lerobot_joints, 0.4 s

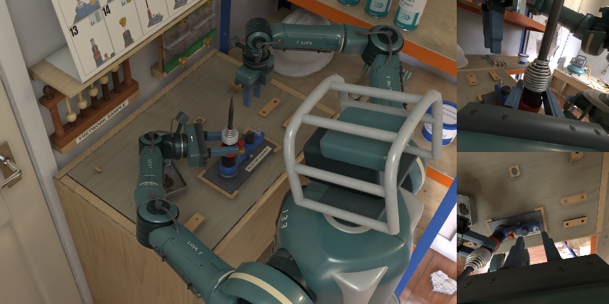R joints 115 59 -107 100 -76 93 38, 454 -309 1074, -1 0 -100, 2 -100 0, 36. L joints 80 -7 -107 39 3 83 73, 421 -181 1027, -66 -75 -8, -75 66 0, 38. Torso joints 419. Base. Camera -122 599 2101, 38 -53 -76, -79 -61 4
{"right_j1.pos": 115.3, "right_j2.pos": 59.0, "right_j3.pos": -107.2, "right_j4.pos": 100.0, "right_j5.pos": -76.0, "right_j6.pos": 92.9, "right_j7.pos": 38.4, "right_grip.pos": 32, "left_j1.pos": 79.9, "left_j2.pos": -7.3, "left_j3.pos": -107.2, "left_j4.pos": 39.4, "left_j5.pos": 3.0, "left_j6.pos": 83.1, "left_j7.pos": 72.8, "left_grip.pos": 34, "t1.pos": 418.7, "forward.pos": 0.0, "left.pos": 0.0, "turn_left.pos": 0.0}

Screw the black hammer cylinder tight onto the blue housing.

{"right_j1.pos": 115.4, "right_j2.pos": 59.0, "right_j3.pos": -107.1, "right_j4.pos": 100.0, "right_j5.pos": -76.0, "right_j6.pos": 92.9, "right_j7.pos": 38.4, "right_grip.pos": 32, "left_j1.pos": 82.1, "left_j2.pos": 8.9, "left_j3.pos": -106.9, "left_j4.pos": 72.2, "left_j5.pos": 10.4, "left_j6.pos": 46.3, "left_j7.pos": 67.7, "left_grip.pos": 42, "t1.pos": 418.4, "forward.pos": 0.0, "left.pos": 0.1, "turn_left.pos": 0.0}
